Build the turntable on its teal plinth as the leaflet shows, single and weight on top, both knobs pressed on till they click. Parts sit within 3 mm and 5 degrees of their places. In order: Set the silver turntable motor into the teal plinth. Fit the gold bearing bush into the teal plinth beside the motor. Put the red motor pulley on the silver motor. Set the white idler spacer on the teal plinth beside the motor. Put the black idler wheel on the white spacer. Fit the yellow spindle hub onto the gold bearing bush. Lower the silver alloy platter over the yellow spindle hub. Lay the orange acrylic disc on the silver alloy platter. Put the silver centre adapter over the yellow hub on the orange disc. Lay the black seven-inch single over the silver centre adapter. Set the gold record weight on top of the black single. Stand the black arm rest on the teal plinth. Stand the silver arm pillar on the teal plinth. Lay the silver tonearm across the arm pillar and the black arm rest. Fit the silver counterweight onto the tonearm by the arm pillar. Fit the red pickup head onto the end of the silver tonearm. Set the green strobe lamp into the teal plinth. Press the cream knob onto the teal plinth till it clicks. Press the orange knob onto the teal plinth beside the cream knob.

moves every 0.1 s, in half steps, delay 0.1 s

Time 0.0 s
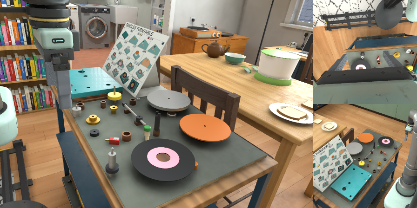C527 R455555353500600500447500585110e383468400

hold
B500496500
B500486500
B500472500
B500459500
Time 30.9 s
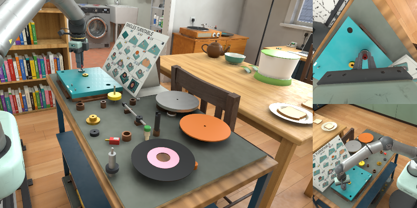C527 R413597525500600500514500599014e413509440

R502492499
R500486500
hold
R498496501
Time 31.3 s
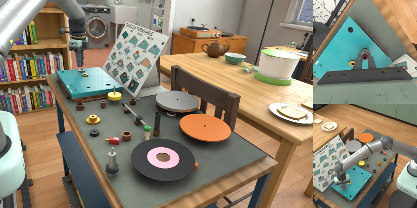C527 R413596525500600500514500599014e413508439

hold
hold
hold
R500508500
R499514498
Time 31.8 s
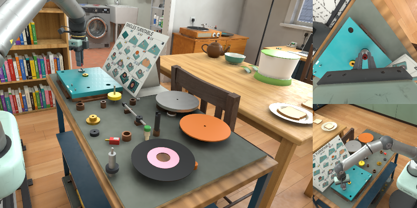C527 R413596525500600500514500599014e413508439

R499516498
R500516500
R500518500
R500524500
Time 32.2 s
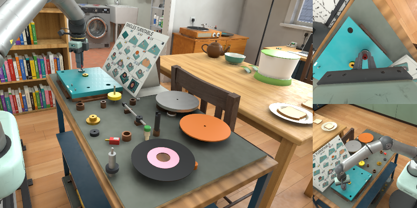C527 R413597525500600500514500599014e413508440

hold
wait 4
R500512500
R500500500
R500492500
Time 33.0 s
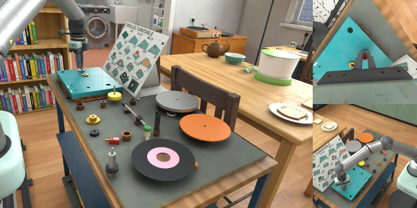C527 R413597525500600500514500599014e413509440

R500486500
hold
R500496500
hold
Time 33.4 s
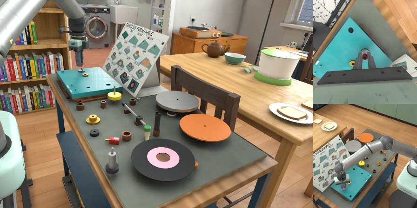C527 R413596525500600500514500599014e413508439

hold
hold
R503508501
R503514501
R503518501
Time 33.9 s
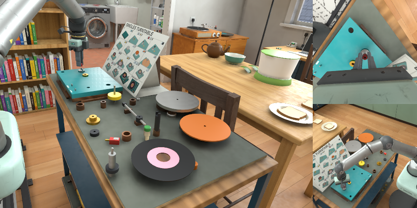C527 R413597525500600500514500599014e413508440

R500516500
R500518500
R500522500
R500510500
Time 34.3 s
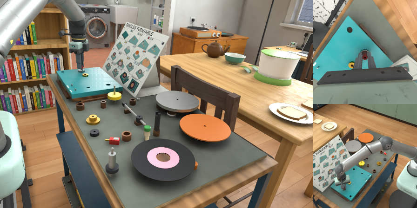C527 R413599525500600500514500599014e413509440

hold
hold
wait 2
R500502500500500500511
hold
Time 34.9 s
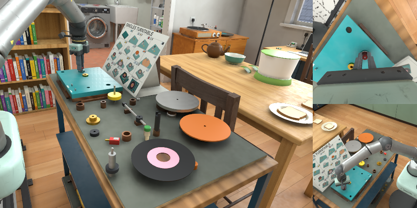C527 R413600525500600500514500599017e413510440

hold
hold
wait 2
R500480500
R504460498500496500500
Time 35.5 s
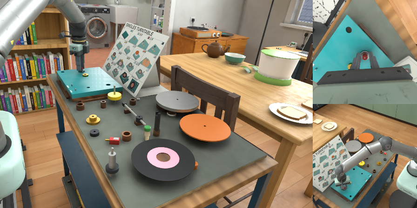C527 R414599525500600500514500599025e413509440

R522448484500484500500
R548446469500468500500
R577450447500448500500
R599464431500436500500
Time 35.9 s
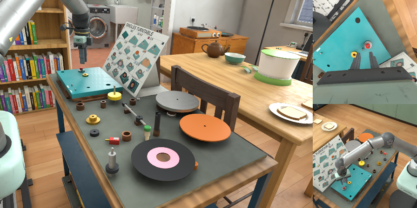C527 R421589520500600500496500600025e416504435

R611490424498440501500
R613514423498450501503e568480445
R611526424500454500500
R613528423500456500500
